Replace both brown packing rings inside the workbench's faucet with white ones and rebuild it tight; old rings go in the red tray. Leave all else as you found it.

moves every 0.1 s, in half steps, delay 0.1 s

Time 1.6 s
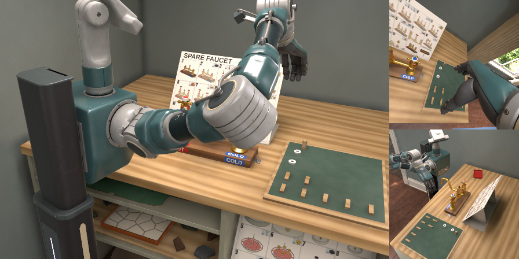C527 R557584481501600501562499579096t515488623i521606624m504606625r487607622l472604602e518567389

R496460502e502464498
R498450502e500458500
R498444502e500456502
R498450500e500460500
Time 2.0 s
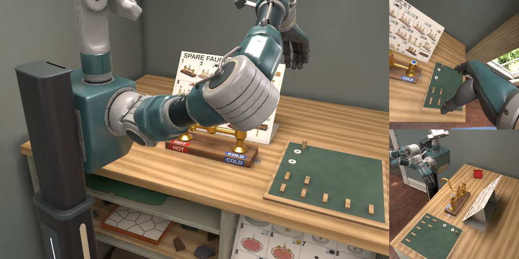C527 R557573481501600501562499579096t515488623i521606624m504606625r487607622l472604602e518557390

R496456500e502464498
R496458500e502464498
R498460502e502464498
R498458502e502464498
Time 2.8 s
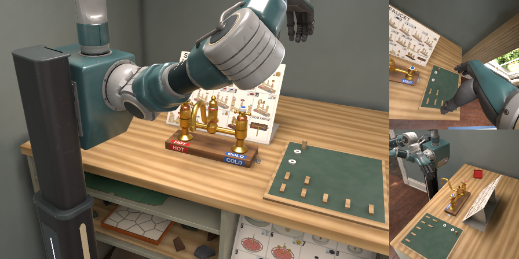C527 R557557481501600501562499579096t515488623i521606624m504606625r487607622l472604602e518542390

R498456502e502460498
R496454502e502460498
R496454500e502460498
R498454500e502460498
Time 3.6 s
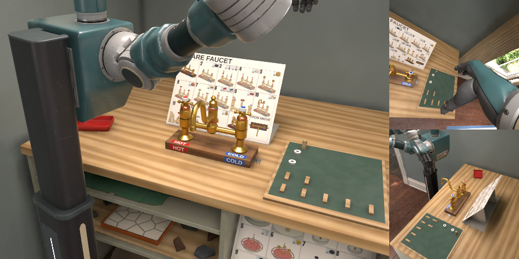C527 R557537481501600501562499579096t515488623i521606624m504606625r487607622l472604602e518520390

R498470500e505472494
R498482500e504484496
hold
R496498502
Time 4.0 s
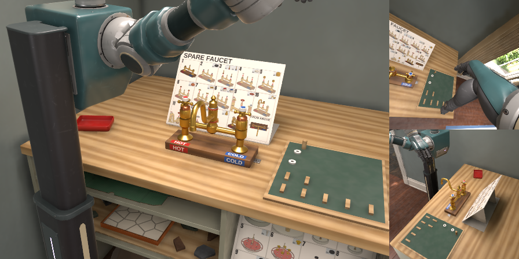C527 R557533481501600501562499579096t515488623i521606624m504606625r487607622l472604602e518516389

hold
hold
hold
B499500501
B495500510
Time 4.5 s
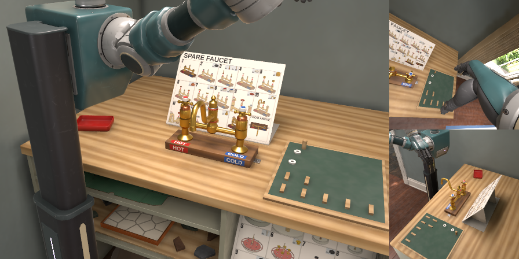C527 R557533481501600501562499579096t515488623i521606624m504606625r487607622l472604602e518515389

B486499525
B477497542
B469496555
B464496564
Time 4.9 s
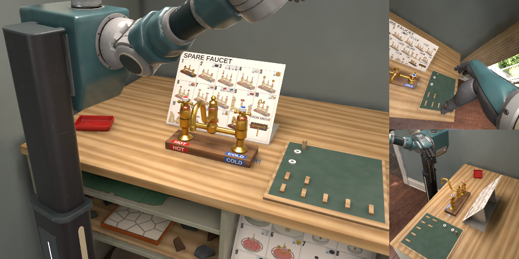C527 R552533487500600500555499584096t515488623i521606624m504606625r487607622l472604602e521516392

B461495569
B461495569
B464495565
B469496557
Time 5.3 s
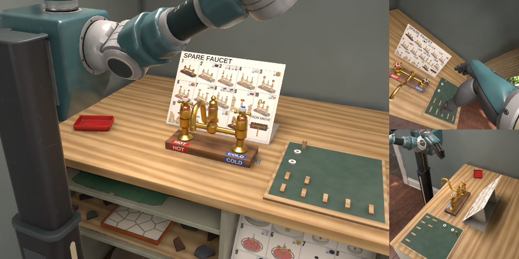C527 R536533495500600501537499593096t515488623i521606624m504606625r487607622l472604602e525515397

B476497545
B484498529
B493499513
hold
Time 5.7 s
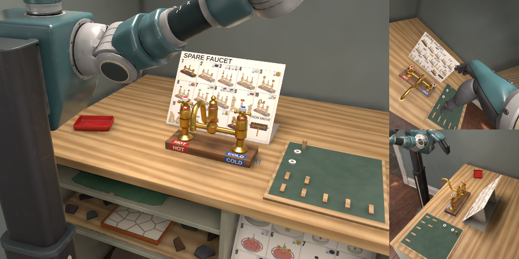C527 R527533499500600501525499597096t515488623i521606624m504606625r487607622l472604602e527515400

hold
hold
hold
hold
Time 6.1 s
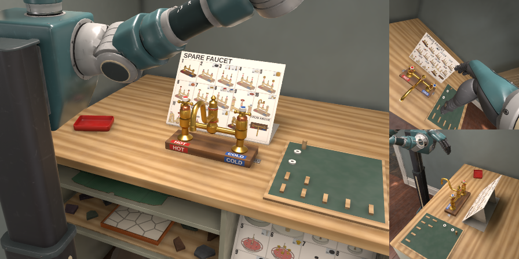C527 R527533500500600501525499597096t515488623i521606624m504606625r487607622l472604602e527515400

hold
hold
hold
hold
R500502498500502500500
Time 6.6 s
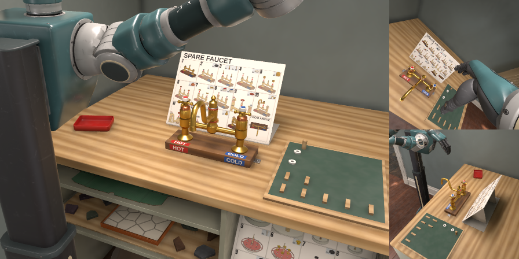C527 R527533500500600501525499597096t515488623i521606624m504606625r487607622l472604602e527515400

R509510493500506502500
R517518490498512504500
R526526487498516504500e509526491
R532534483498520504500e513536487
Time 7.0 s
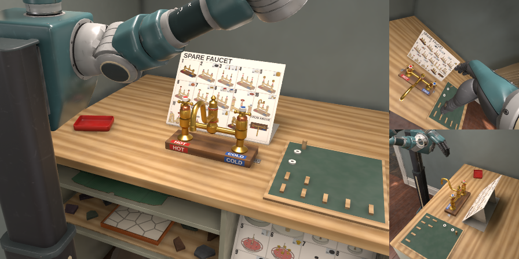C527 R530536498498600500531501595096t515488623i521606624m504606625r487607622l472604602e528517399

R536542480497524506500e514540485
R539550478495526508500e514542485
R538558480495528508500e515546490
R538566482495530508500e515550492
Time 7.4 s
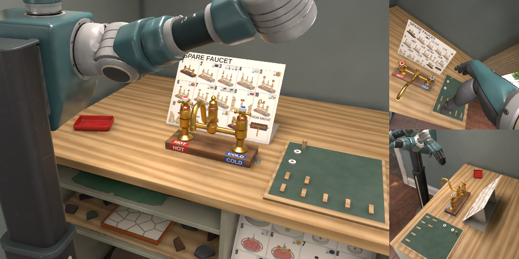C527 R538546494493600499548505588096t515488623i521606624m504606625r487607622l472604602e530525396

R536572486493532507500e517552496
R529576489493530507500e518556500
R523576494493530505500e518554504
R518576500494528503500e517552508
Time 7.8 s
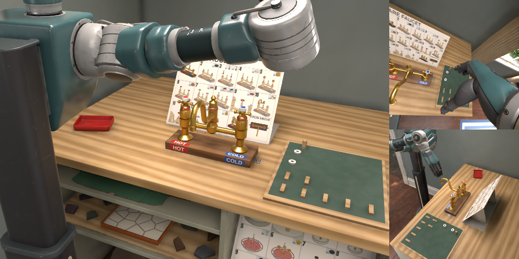C527 R547564491485599497568512572096t515488623i521606624m504606625r487607622l472604602e535539396

R512574505494528501500e518550516
R507570511494526499500e518548518
R500566516494522497500e518542524
R496560520494520495500e517534528
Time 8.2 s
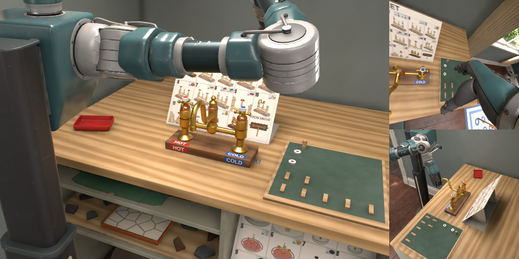C527 R549578492483599496579516559096t515488623i521606624m504606625r487607622l472604602e538547399

R494550521497520492500e517532528
R492542521499518490500e515528528
R490534521499514490500e513518528
R492528521501512490500e511512527
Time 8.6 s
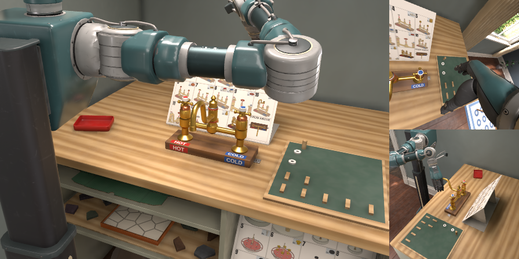C527 R548589498489599497588511546096t515488623i521606624m504606625r487607622l472604602e542554407

R492522521501510488500e511510525
R492516519503510488500e510508523
R492510515503508490500e506506519
R493506511503506492500
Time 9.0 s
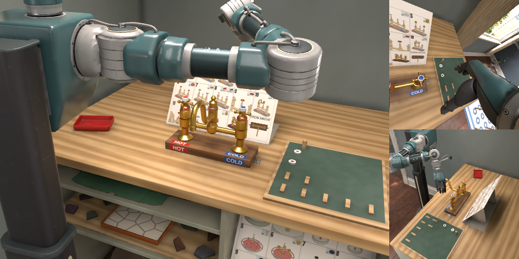C527 R548593503496600499592504539096t515488623i521606624m504606625r487607622l472604602e544556413

R493504507503504492500
R493502505
R496500502500502498500
hold
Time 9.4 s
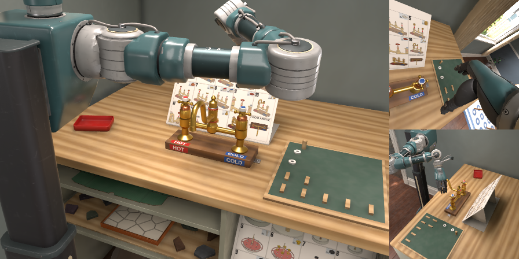C527 R547594504500600500593500537096t515488623i521606624m504606625r487607622l472604602e545556415

hold
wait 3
R494498497
hold
hold
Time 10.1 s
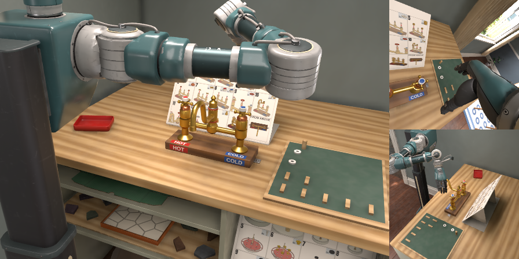C527 R547594504500600500593500537096t515488623i521606624m504606625r487607622l472604602e545556415

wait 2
Ri501500500r500495501
Rm501500500r500472499l501485506
Ri502500500m502500500r501440477l505454502
Rr502442452l507437477
Rr505468448l506454454
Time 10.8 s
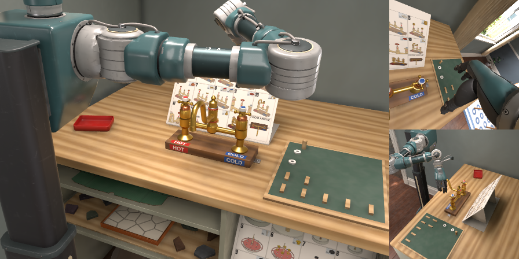C527 R547594504500600500593500537096t515488623i522605624m505606625r485573619l473584609e545556415

Rr502493472l504483460
Rr500499493l501499481
Rr500500498l500501494
R493502505t500504501i500493501m500496500r500500496l500500496
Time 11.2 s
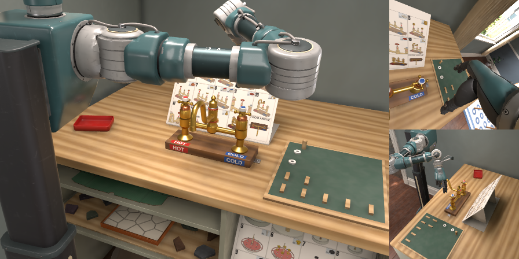C527 R547594504500600500593500537096t515488623i523606624m506606625r490540571l479539563e545556415

R485514525t500510501i500487501m500490500
R479526544t500511501i501486501m500488500
R476536558t500513500i501489500m500488500
R476542558t500512500i500489500m500488500
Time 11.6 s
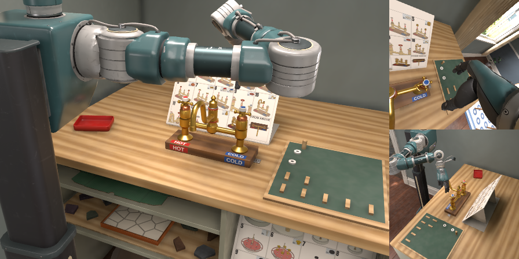C527 R544598510500600500593500537080t515498624i524591626m506595625r490540567l478539560e546557424

R479548548t500512500i500489500m500488500
R483548532t500513500i500490500m500488500
R488542517t500505500i500495500m501495500
R493532505t500503500i500497500m501495500
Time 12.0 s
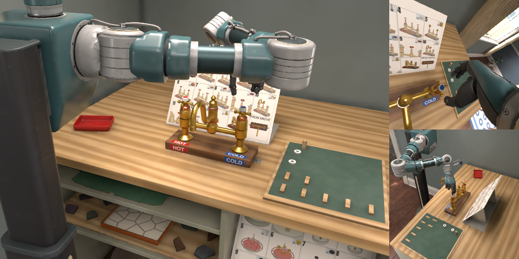C527 R541608520500600499593500537051t515514624i524578626m506581625r490540567l478539560e547559433

R496516500t500503500m500496500
Rt500507499i500495499m500496499r500500499l501500499
Rt499500500i500499500m500499500l501500500
Rt499500500
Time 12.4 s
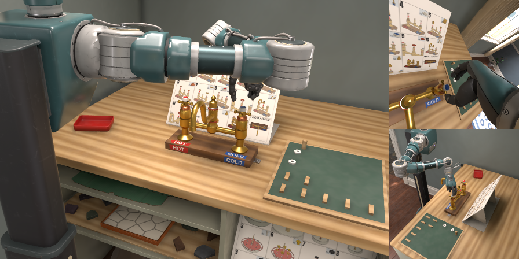C527 R541611521500600500593500537042t515518624i524574625m506576625r490540566l479539559e547560434

R498502500t500502500i500497500m500496500
R498514500t500505500i500495500m500495500
R498526500m500495500
R498528500t500501500i499500500m499500500
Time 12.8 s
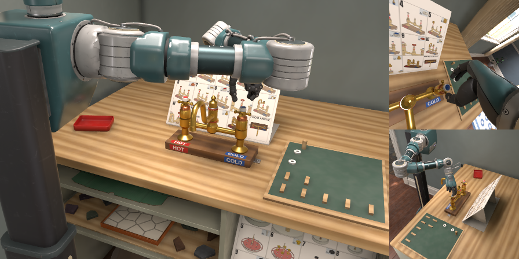C527 R541614521500600500593500537037t515520624i524571625m506572625r490540566l479539560e547560434

R496526498t501507499i500496499m500497499l500500499
R496522498t500500501i500499500m500499500l500501500
R496516500t500503500i500498500m500498500
R498508500t500499501i500501501m500500501l500500501
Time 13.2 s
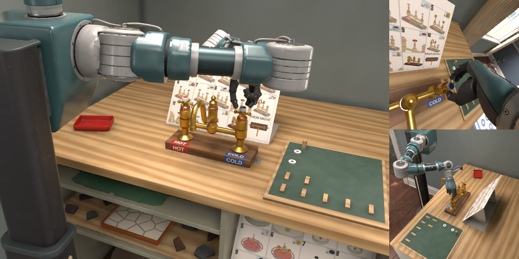C527 R541619521500600500593500537031t515524624i524569625m506570625r490540566l479539559e547561434

Ri500501500
Rt500499500
R496498498
Rt500506500i500495500m500495500
Rt500506500i500495500m500494500
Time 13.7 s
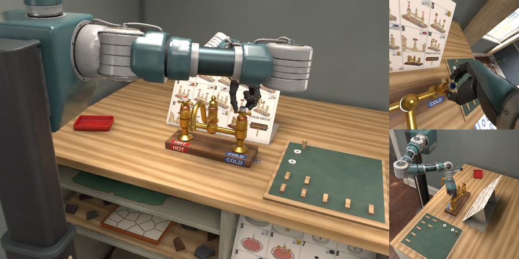C527 R541620521500600500593500537032t515523625i524570625m506570626r490540566l479539560e547562434

R496500498i500495500m500494500
Rt500505500i500495500m500494500
Rt500505500i500495500m500494500
R496498498t500505500i500495500m500499499
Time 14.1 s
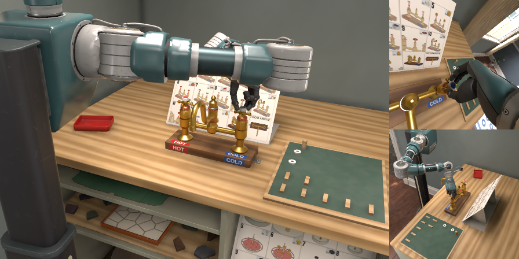C527 R541620521500600500593500537020t515530625i524564625m506564626r490540566l479539560e547562434

Rt500500499i500495500m500500499
Rt500505498i500498499m500495498
Rt501514496i499494498m500489497r500501498l500500498
Rt502521493i498491496m499487495r500500497l501500497
Rt501519494i498492497r500500497
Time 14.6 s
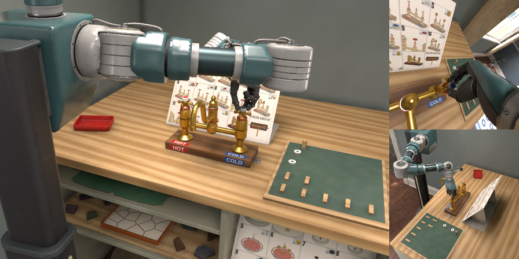C527 R541620521500600500593500537014t516532624i524560625m507563626r490540565l479539559e547562434

Ri498492497r500500497l501501497
Rr500500497
Rr500500497l500500498
Rr500500497l500500498
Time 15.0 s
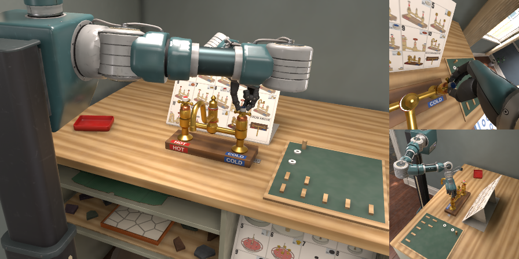C527 R541620521500600500593500537013t516533624i524560625m505563626r490540561l479540556e547562434

hold
Rr500501498l500501498
hold
hold
Rr499501498l500501498
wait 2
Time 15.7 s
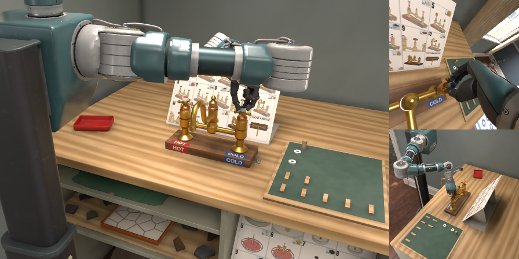C527 R541620521500600500593500537013t516533624i524560625m505562626r490541557l478541552e547562434

Rt501519493i499491497r500502499
hold
R496496498
R498492498
R498490498t500520493i498490497m500487495
R498488498t501523491i497489496m500486494
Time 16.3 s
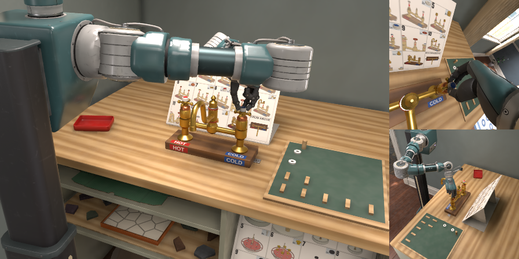C527 R541620521500600499593500537013t516533624i524560625m506563626r490543555l478541551e547562434

R496484498t501526489i497488495m500484493
R496484498
R498482500
R502476500t501519493i498493497m500487494
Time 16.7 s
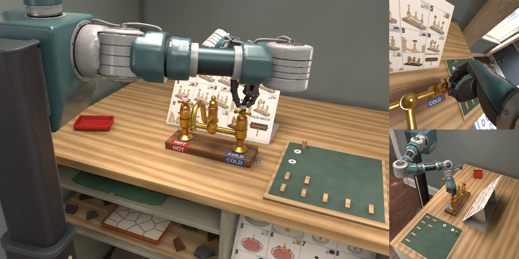C527 R541616521500600500593500537012t515533624i524559625m506563626r490543555l478541551e547561434

R517476494t501518494m500487495
R536480484i499493498
R563494474m499488495
R584512469
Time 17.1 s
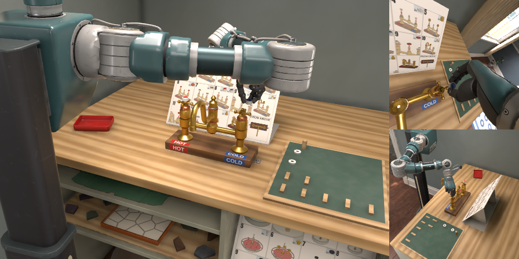C527 R549613518500600500593500537013t515533624i524559625m507563626r490543555l478541551e547559428

R594526468
R594530468t501521493m499487494
R592532467t502523491i498491496m499485493
R588536467t502526490i498490496m499484493
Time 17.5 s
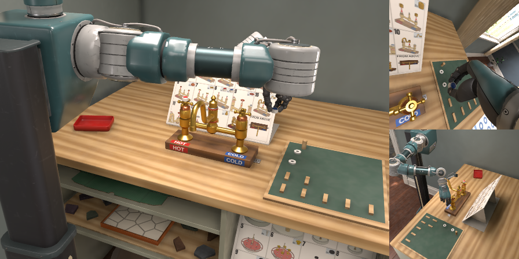C527 R569619511500600499593501537013t515533624i524559625m506563626r490543555l478541551e546558419

R588538467t502527489i498489496m500484492
R590540467
R590542467
R588544467
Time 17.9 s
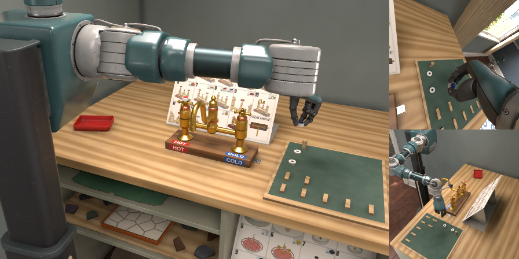C527 R589628505500600500593500537012t515533624i524558625m507563626r490543555l478541551e545558417

R586546469
R584548469
R582552470
R577556472
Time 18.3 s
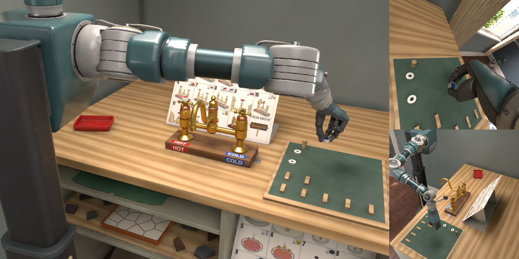C527 R608639498500600500593500537012t515533624i524558625m507563626r490543555l478541551e546560422

R565560477e507522547
R550560481
R527548493
R505544494t503527489m498483492
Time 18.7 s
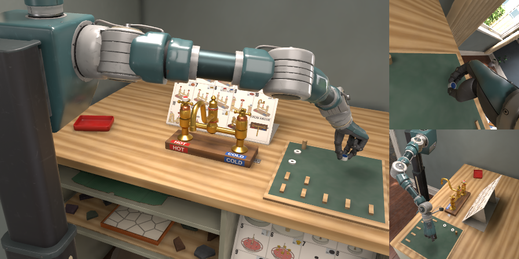C527 R620652494500600500593500537012t515533624i524558625m507563626r490543555l478541551e547565430

R494536497
R494530499t503520493i498494498m499487494
R494520499t502518493
R494512499
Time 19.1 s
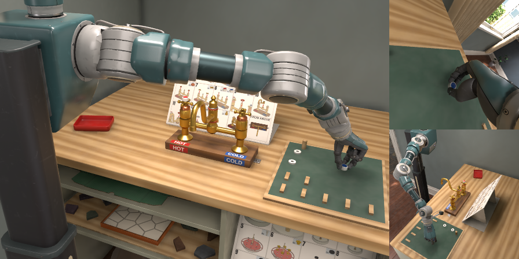C527 R620658495500600500593500537013t516533624i524559625m506562626r490543555l478541551e547568434

hold
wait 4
R494496499
hold
hold
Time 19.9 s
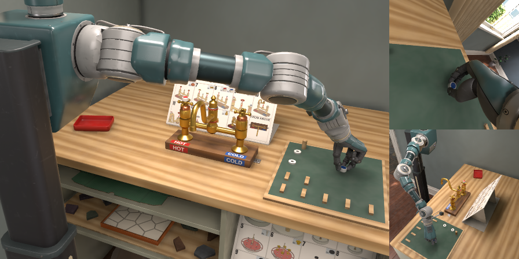C527 R620659495500600500593500537013t516533624i524559625m506562626r490543555l478541551e547568434

hold
R494498497
R494502497
R494504497
R496504500
R496502500
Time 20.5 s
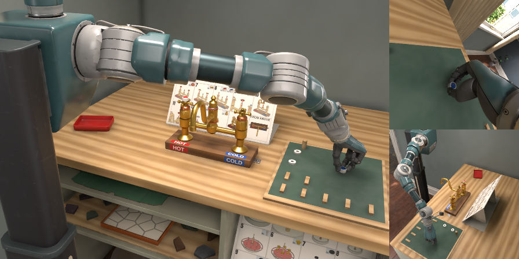C527 R620660494500600500593500537013t516533624i524559625m506562626r490543555l478541551e547569434

R494502499
R494504497
R494504497
R494504499
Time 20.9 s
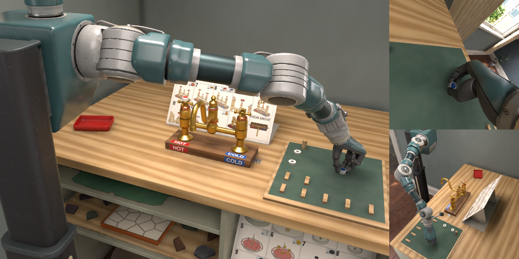C527 R620661494500600500593500537013t516533624i524559625m506562626r490543555l478541551e546569435

R494504499
R496504498
R496496498t500522493i498491497
Rt500522492
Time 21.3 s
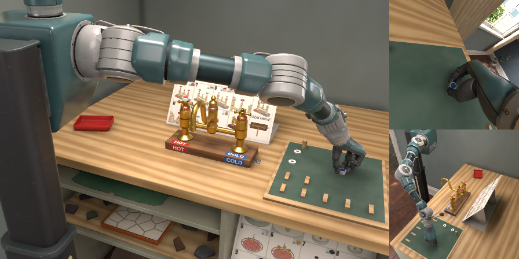C527 R620661494500600500593500537013t516533624i524559625m506562625r490543555l478541551e546570435

hold
R494498499
hold
hold
Rt500513496i499495498m500492497
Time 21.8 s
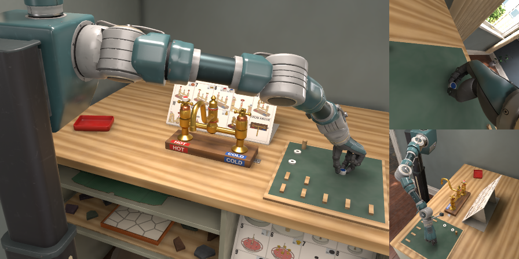C527 R620661495500600500593500537013t516533624i524558625m506562626r490543555l478541551e546569435

Rt500502500i500499500m500499500
Rt500499500i500501500m500501500
Rt500499500i500502500m500501500
Rt500499500i500502500m500502500
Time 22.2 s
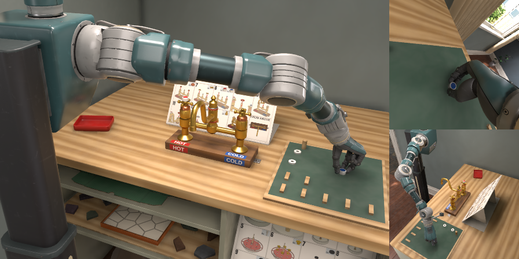C527 R620661495500600500593500537017t515530625i524560625m506564626r490543555l478541551e546569435

Rt500498500i500502500m500502500
Rt500495499i500506500m500505499r500498502l500499501
Ri500506500r500499504l500499503
Rt500497500m500502500r500497505l501497504
Rr500499506l501499505
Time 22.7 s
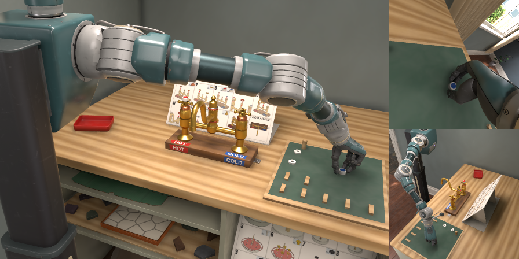C527 R620662495500600500593500537027t515526624i524566625m506569625r490542558l478540553e546569435

R494494497m500499500
R494482497r500500504l500500503
R496470498
R496460500r500500502l500500502
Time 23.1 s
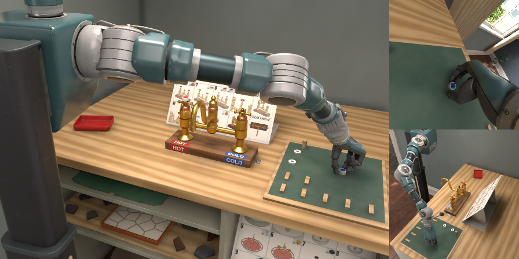C527 R620659494500600500593500537027t515525625i524567625m506568625r490540564l479539558e547568433

R496458500
R494462499r500500501
R496472498
hold
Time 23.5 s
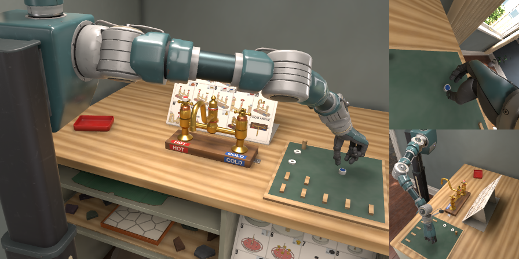C527 R620652494500600500593500537027t515525625i524567625m506568625r490540566l478539559e547566430

hold
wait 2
Ri500501500
R494496497t500498500i499505501m500498499
Rt500488502i498516503m499486489
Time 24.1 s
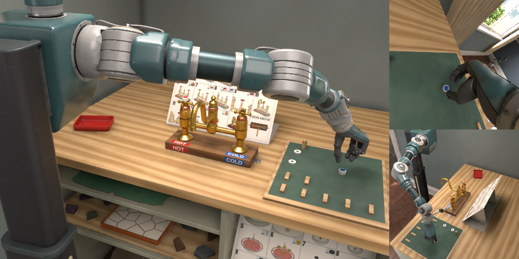C527 R620651495500600500593500537027t515525625i524567625m506568625r490540566l478539559e547565430

Rt500474501i495527501m499479473
Rt500468499i495530498m500481461
Rt500474497i494522496m501491464
Ri495511497m501497482
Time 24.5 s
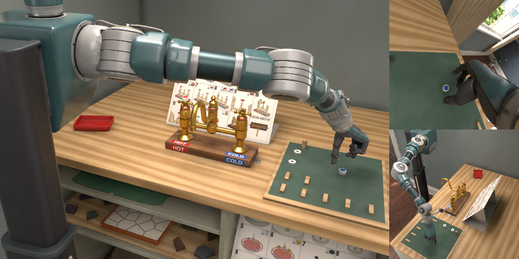C527 R620651494500600500593500537060t515497625i519599626m505545590r490540566l478539559e547565430

Rm500498493
Rm500499495
hold
hold
